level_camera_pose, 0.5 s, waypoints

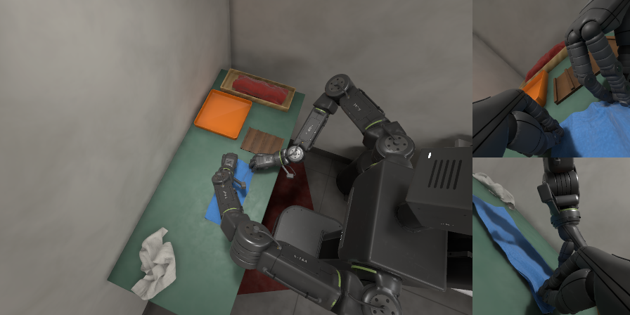R 68 968 354, -47 88 -3, -88 -47 -5, 0, tips 11 38 103, 19 39 105, 3 41 106, -11 39 102, -23 40 92. L -15 970 390, 6 95 30, -19 31 -93, 0, tips 12 -38 103, 19 -42 105, 3 -41 105, -11 -38 103, -23 -40 92. Base. Camera 1783, 0 92 39, 100 1 0
R517742338453588497412453495000t500500500i500500500m500500500r500500500l500500500 L496743347506595530481531407000t500500500i500500500m500500500r500500500l500500500 B500500500

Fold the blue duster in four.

R519742338453588497412453495000t503509497i498494497m501495497 L496743348506595530481530407000t502490497i498509496m501504498l501500500
